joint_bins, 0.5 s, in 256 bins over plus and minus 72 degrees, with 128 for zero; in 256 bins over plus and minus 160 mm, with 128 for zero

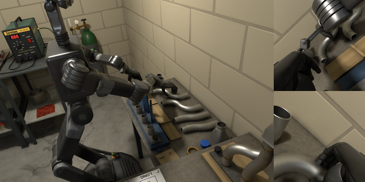R joints 54 -5 -87 49 7 -49 77, 577 95 27, 20 2 -98, 97 14 20, 31, tips 16 23 124, 21 70 125, 4 70 125, -12 74 121, -27 71 109. L joints 26 52 -56 131 17 -78 62, 362 184 125, 0 0 -100, -100 7 0, 26, tips 15 -18 124, 15 -75 125, 6 -43 75, -10 -40 66, -21 -39 60. Torso joints 369. Base. Camera 69 -1062 876, 19 82 -53, 94 -31 -13

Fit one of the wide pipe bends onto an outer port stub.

131 142 128 156 122 121 127 43 127 129 128 128 127 127 129 126 128 128 128 128 128 127 128 128 128 128 128 128 128 128 69 128 128 128 128 128 128 128 128 128 128 128 128 128 128 128 128 128 128 128
